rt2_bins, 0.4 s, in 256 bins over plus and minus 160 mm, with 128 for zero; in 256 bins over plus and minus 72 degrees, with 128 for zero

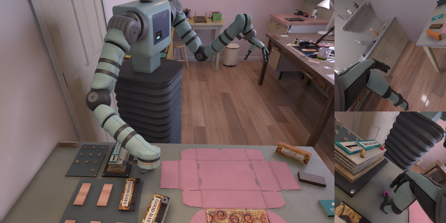R 185 -476 832, -19 -6 -98, -34 94 1, 14, tips 14 20 90, 14 58 92, 5 36 62. L 525 184 1116, 0 0 -100, -100 0 0, 81, tips 13 10 103, 18 -89 104, 3 -90 105. Base. Camera 525 -971 1519, -34 75 -57, 92 40 -3

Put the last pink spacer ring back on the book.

0 128 128 124 128 128 128 209 128 128 128 128 128 128 128 128 128 128 128 128 128 128 128 0 128 128 128 128 128 128 128 128 128 128 128 128
